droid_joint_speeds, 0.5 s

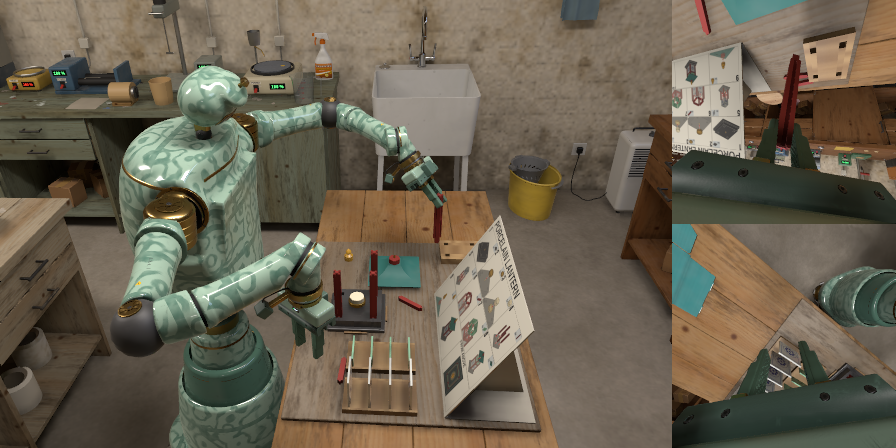R joints 89 81 -74 120 135 -122 27, 374 -387 1064, 0 0 -100, -81 59 0, 40. L joints 92 50 -88 97 83 -60 46, 628 217 1056, 62 -26 -74, 40 91 1, 17. Torso joints 352. Base. Camera 581 -1159 1839, -15 83 -53, 99 15 -4

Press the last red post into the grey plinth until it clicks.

[0.00, 0.00, 0.00, 0.00, 0.00, 0.00, 0.00, 0.63, -0.02, 0.09, -0.01, 0.61, 0.25, 0.10, -0.52, 1.00, 0.000, 0.000, 0.000, 0.000]
